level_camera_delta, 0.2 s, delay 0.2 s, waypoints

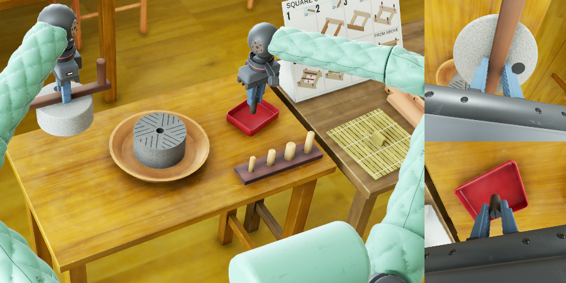R 222 1308 1499, 0 100 -1, -82 0 -57, 18. L -272 1160 1309, 0 100 0, -47 0 88, 24. Camera 2189, 5 70 71, 100 -8 0

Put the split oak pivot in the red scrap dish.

R500527500501500500482 L501489500501501500476
